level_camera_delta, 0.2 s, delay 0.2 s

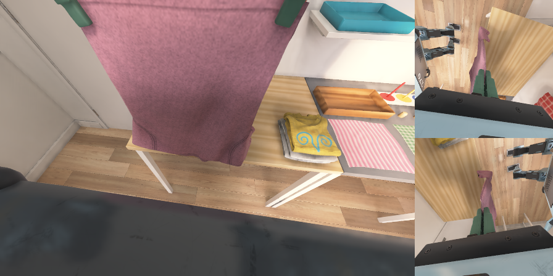R 98 59 232, -16 98 11, -14 9 -99, 3. L -184 74 275, 18 98 6, 12 -8 99, 3. Base. Head 8 55. Camera 535, 0 82 57, 100 0 0

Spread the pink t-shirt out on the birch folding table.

R505519493499498500497 L504519490499499500498 B500500500
